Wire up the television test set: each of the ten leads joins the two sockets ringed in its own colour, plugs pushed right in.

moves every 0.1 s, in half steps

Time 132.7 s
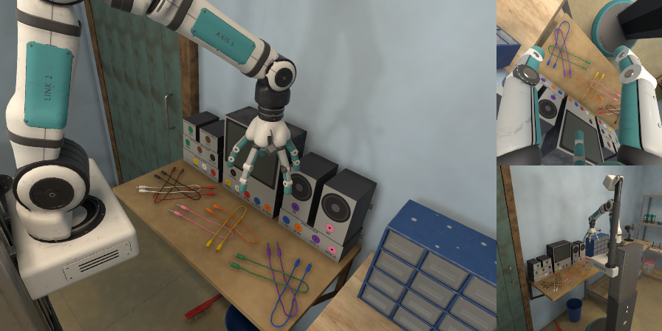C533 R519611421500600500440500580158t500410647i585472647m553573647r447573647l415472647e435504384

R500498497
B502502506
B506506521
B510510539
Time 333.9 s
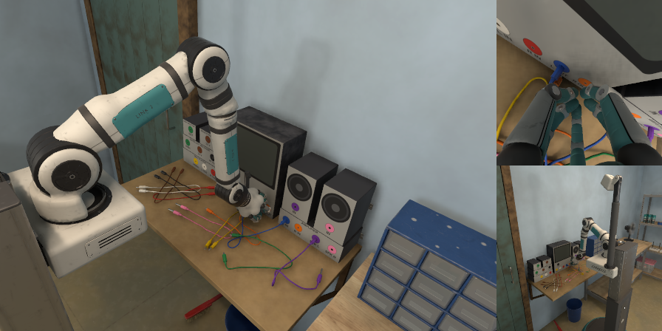C533 R526696481547572551554522419016t500484646i515495646m509513647r488511646l490497644e478551435

R504500501r503502500
R500498500500500500500r502501500
hold
hold
hold
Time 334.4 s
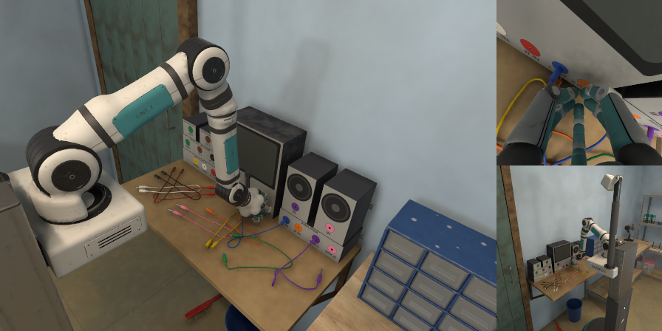C533 R526696481547572550554522419016t500484646i515495646m509513647r490512646l485496646e478552435

R496494496t500496500i504499500m502503499r498504500l496498500
R492490491t500493500i507498500m504506499r496507500l493497500
R483480480t500491500i509497500m506508500r495508500l491496500
R474472470r496506501
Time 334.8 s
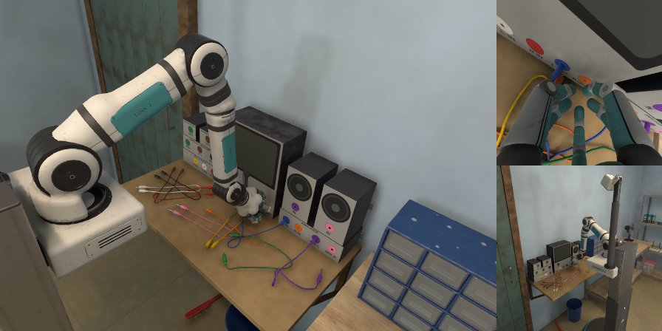C533 R524693478547572550554522419030t500476646i522493646m513519646r487519646l478493646e477549434

R465466461499500501500
R463468458
R467472463
R471480470
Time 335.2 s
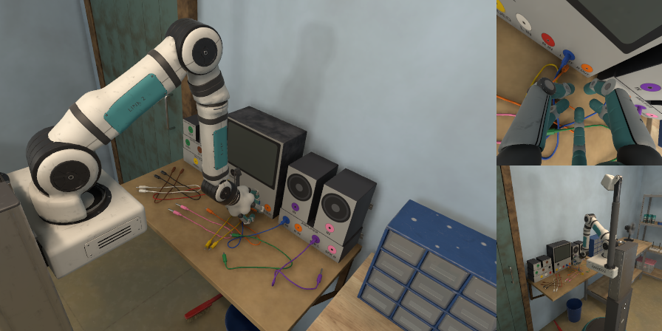C533 R516687470547573550554521418035t500474646i524492646m515521647r485521647l476492646e474541430

R481488480
R490494490
hold
R499498496
hold
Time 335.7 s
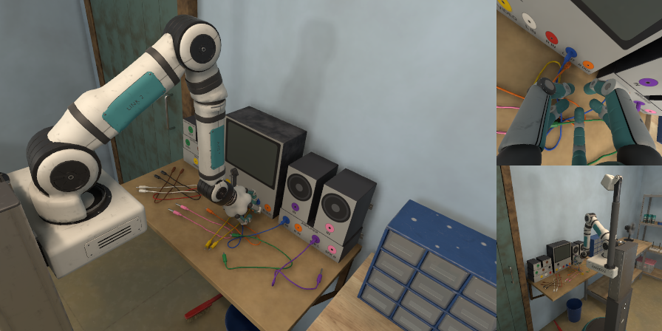C533 R514686468547573550554521418036t500474646i524492646m515521647r485521647l476492646e474539429

hold
hold
R499496499496498499500t500503500i497501500m498497500r502497500l502501500
R496492501492494497500t500502499i496501499m497496498r503496498l503501499
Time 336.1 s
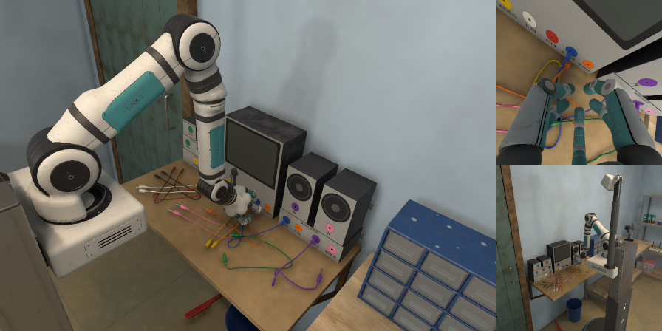C533 R514685468547574549555519419033t500476646i523492646m515520647r486520647l476492646e473539429

R491488505485486493500t500509496i487504494m492489493r508488493l512504494
R489488508475478488500t500501500i499500500m499499500r500499500l501501500
R483488514466470488500t500502500i496501499m498497499r502497499l504502499
R477492517463464491500t500508496i489504494m493491494r507491494l511504494
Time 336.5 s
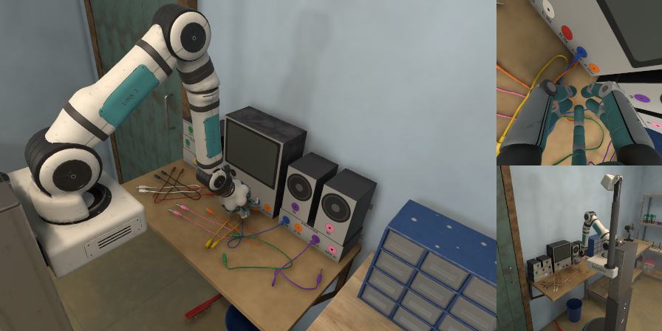C533 R511683471544579542570498429022t500480645i517494644m511515644r489514644l482494644e468535431

R476494518463462491500t500498502i503499502m502503502r499503502l497499502
R476498521463460494500r496506503
R474500522465460498500r494508505
R474502519467458501500t500498501
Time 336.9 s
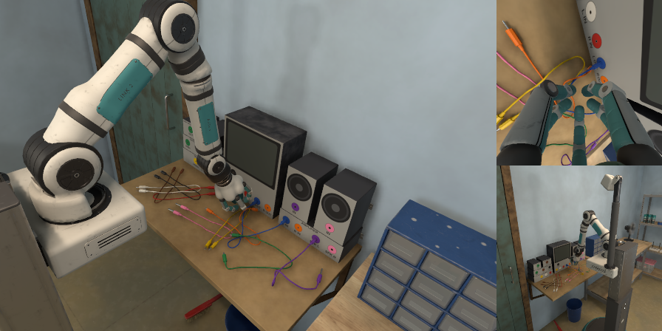C533 R505684476536588531588479457027t500478647i520493646m513517646r488517646l479493646e461532434

R476504521472458502500l499500501
R476506521474458505500
R473506524476454509500i501500500
R470508523479452512500
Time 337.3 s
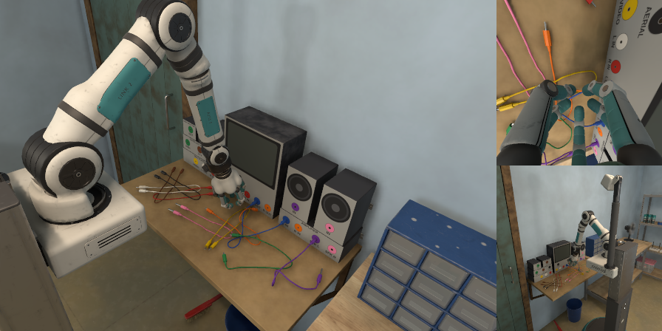C533 R499686481523595523597478493028t500478647i521493646m513518646r487518647l479493647e459532437

R470510523481450515500
R470512526481448518500
R473516526484446518500
R474522522487448518500
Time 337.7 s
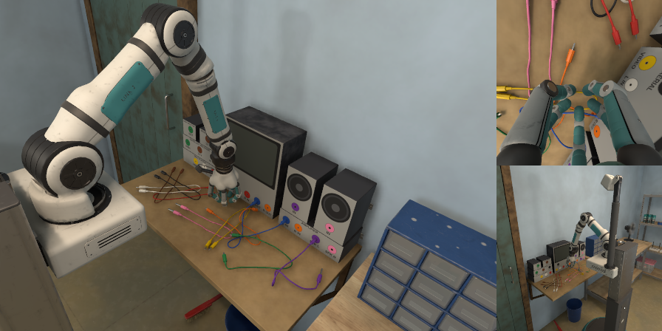C533 R492690486502599515594492534029t500478647i521493646m513518646r487518647l479493647e460536441

R480526517490458518500
R486526511493468515500
R493520504496480510500
R497512500499490504500
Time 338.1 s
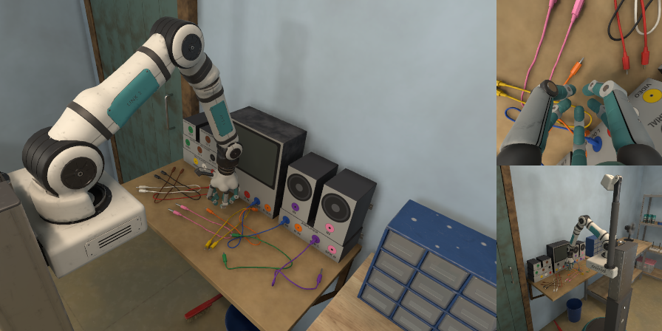C533 R488695489490599509584504554029t500478647i521493646m513518646r487518647l479493647e463543445

R500504497500496503500
hold
hold
hold
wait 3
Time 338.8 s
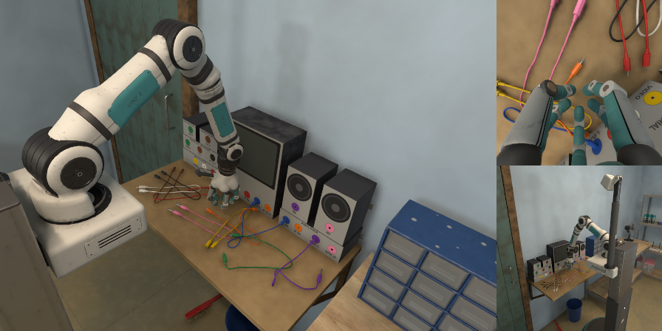C533 R488695489489599509584504554029t500478647i521493646m513518646r487518647l479493647e463544445

R492500497
R482502498
R476504498500502500500
R475506497
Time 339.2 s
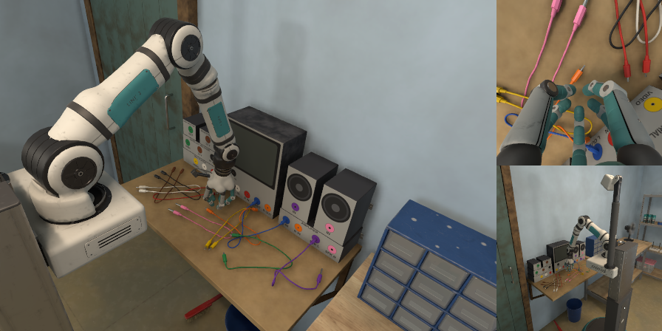C533 R484696489489599509584504554029t500478647i521493646m513518646r487518647l479493647e462544446

R476510498
R477512497
R477516497501502499500
R480518497
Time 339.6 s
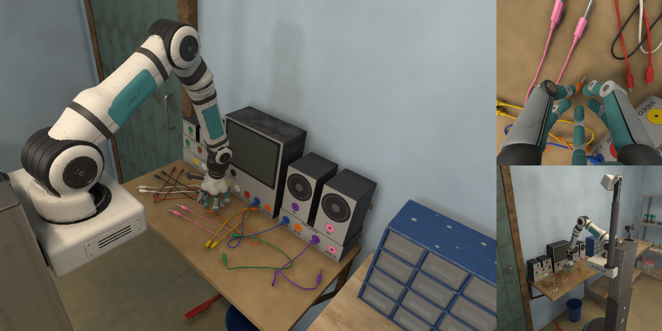C533 R479700489490599509585504553029t500478647i521493646m513518646r487518647l479493647e460545448

R487520496
R493522496
R497520497
R500518500
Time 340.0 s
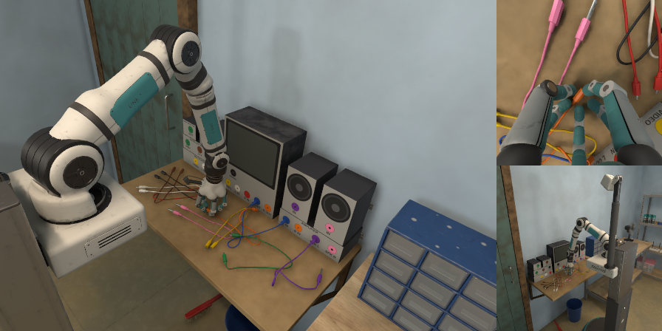C533 R478705489490599509585504553029t500478647i521493646m513518646r487518647l479493647e461548450

R501516499
R500512497
R499508496
hold
